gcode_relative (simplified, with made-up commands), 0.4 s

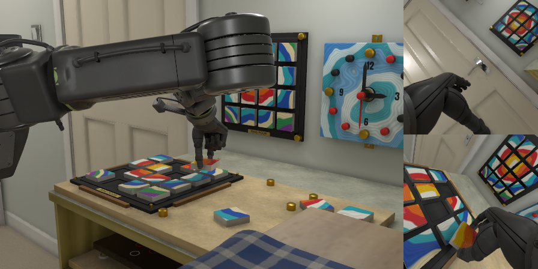R 500 -178 87, -1 -1 -100, 94 34 -2, 31, tips 13 9 105, 12 66 105, 6 38 53, -8 36 47, -18 35 43. L 500 379 130, 71 0 -71, -71 0 -71, 81, tips 13 10 103, 18 -89 104, 3 -90 105, -11 -90 102, -24 -88 86. Base. Camera -187 -801 344, 72 66 -21, 68 -74 -1

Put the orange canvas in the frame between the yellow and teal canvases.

T1 G91 G1 X1.5 Y64.3 Z-13.2 A0.0 B-0.1 C-12.8 S15.4
T2 G91 G1 X0.0 Y0.3 Z-0.1
